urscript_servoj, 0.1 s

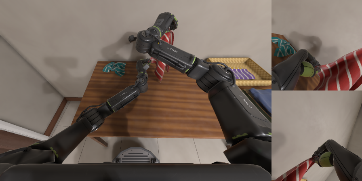R joints 79 16 -71 85 -21 -103 57, 658 -169 1152, 56 -66 -50, 55 -15 82, 0, tips 15 41 125, 22 51 126, 4 50 125, -12 46 122, -28 49 109. L joints 43 -1 -56 74 -45 -50 158, 658 -91 959, 73 -67 -10, -68 -73 -9, 0, tips 14 -40 125, 20 -51 126, 4 -47 126, -13 -47 122, -27 -49 109. Torso joints 392. Base. Head 0 52. Camera 99 -1 1354, 61 0 -79, 0 -100 0
servoj([1.3823, 0.2707, -1.2353, 1.4851, -0.3745, -1.7929, 0.9924]) # right
rq_move(255) # right
set_thumb([0.015, 0.041, 0.125]) # right
set_index([0.022, 0.051, 0.126]) # right
set_middle([0.004, 0.050, 0.125]) # right
set_ring([-0.012, 0.046, 0.122]) # right
set_little([-0.028, 0.049, 0.109]) # right
servoj([0.7465, -0.0116, -0.9853, 1.2934, -0.7858, -0.8705, 2.7658]) # left
rq_move(255) # left
set_thumb([0.014, -0.040, 0.125]) # left
set_index([0.020, -0.051, 0.126]) # left
set_middle([0.004, -0.047, 0.126]) # left
set_ring([-0.013, -0.047, 0.122]) # left
set_little([-0.027, -0.049, 0.109]) # left
set_torso([0.392])
set_base([0.000, 0.000, 0.0000])
set_head([-0.0001, 0.9060])

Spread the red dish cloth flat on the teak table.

servoj([1.3776, 0.3222, -1.2119, 1.5460, -0.2858, -1.7396, 1.0092]) # right
set_thumb([0.017, 0.059, 0.118]) # right
set_index([0.020, 0.039, 0.121]) # right
set_middle([0.004, 0.044, 0.123]) # right
servoj([0.7638, 0.0694, -0.9901, 1.3667, -0.6697, -0.8227, 2.6607]) # left
set_thumb([0.017, -0.060, 0.117]) # left
set_index([0.020, -0.039, 0.121]) # left
set_middle([0.004, -0.042, 0.122]) # left
set_head([0.0019, 0.9049])
